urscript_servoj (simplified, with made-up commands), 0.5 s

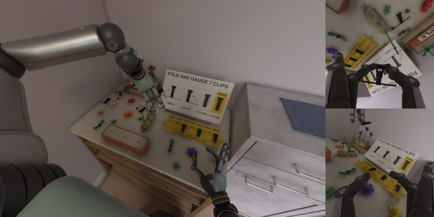R joints 34 44 -112 126 70 -11 82, 432 -24 892, 84 54 2, 46 -75 48, 44, tips 0 -31 145, 23 101 131, 0 30 147, -23 103 129. L joints 116 62 -103 116 -71 1 3, 573 270 1030, 43 -17 -89, 73 64 23, 16, tips 0 19 144, 23 -88 141, 0 -14 146, -23 -88 141. Torso joints 687. Base. Head 23 44. Camera 129 32 1417, 66 28 -70, 39 -92 0
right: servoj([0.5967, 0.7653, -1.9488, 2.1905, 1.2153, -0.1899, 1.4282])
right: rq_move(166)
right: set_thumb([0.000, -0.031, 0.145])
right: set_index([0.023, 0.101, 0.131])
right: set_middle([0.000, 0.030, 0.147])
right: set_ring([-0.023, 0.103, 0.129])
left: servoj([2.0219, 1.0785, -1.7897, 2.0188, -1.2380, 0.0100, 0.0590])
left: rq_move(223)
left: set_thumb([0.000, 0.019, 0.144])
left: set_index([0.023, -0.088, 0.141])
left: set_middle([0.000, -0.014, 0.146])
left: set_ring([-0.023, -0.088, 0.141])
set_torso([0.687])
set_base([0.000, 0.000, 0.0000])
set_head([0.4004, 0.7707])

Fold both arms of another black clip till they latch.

right: servoj([0.5971, 0.7658, -1.9489, 2.1917, 1.2149, -0.1905, 1.4279])
right: set_thumb([0.000, -0.032, 0.145])
right: set_index([0.023, 0.103, 0.129])
right: set_ring([-0.023, 0.102, 0.129])
left: servoj([2.0065, 0.9022, -1.7910, 2.1407, -1.2232, -0.0712, -0.3115])
left: rq_move(254)
left: set_thumb([0.000, -0.004, 0.133])
left: set_index([0.023, -0.089, 0.140])
left: set_middle([0.000, 0.020, 0.127])
set_base([0.000, 0.000, 0.0001])
